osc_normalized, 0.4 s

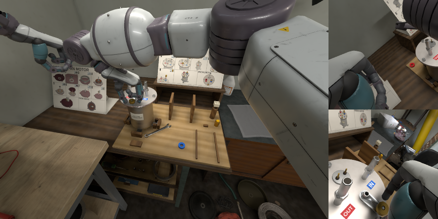R 652 246 250, 0 1 -100, 20 -98 -1, 24, tips 21 27 153, 22 89 154, 9 54 93. L 633 514 371, 0 0 -100, -98 19 0, 0, tips 24 -48 133, 28 -65 135, 9 -54 85. Base. Head 11 40. Camera 228 16 575, 76 14 -64, 19 -98 0

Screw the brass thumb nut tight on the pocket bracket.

[0.000, 0.000, 0.000, 0.000, 0.000, 0.056, 0.66, 0.000, 0.022, 0.000, 0.005, -0.023, 0.000, 0.000, 0.000, 0.000, 0.000, 0.000, 0.000, 0.000, 0.000, 0.000, 1.00, 0.000, 0.000, 0.000, 0.000, 0.000, 0.000, 0.000, 0.000, 0.000, 0.000, 0.000, 0.000, 0.000, 0.000]
